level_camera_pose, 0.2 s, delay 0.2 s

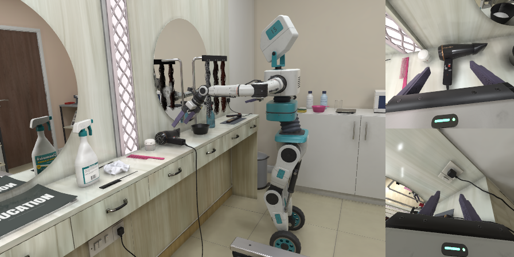R 496 301 2689, -97 24 -7, 18 87 46, 62. L -89 315 1668, -60 75 28, 48 5 88, 128. Base. Camera 1332, -1 21 98, 100 5 0
R624575922403524493518587546062 L478579667440575528548505588128 B500500500

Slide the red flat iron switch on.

R635574916409539489522570568062
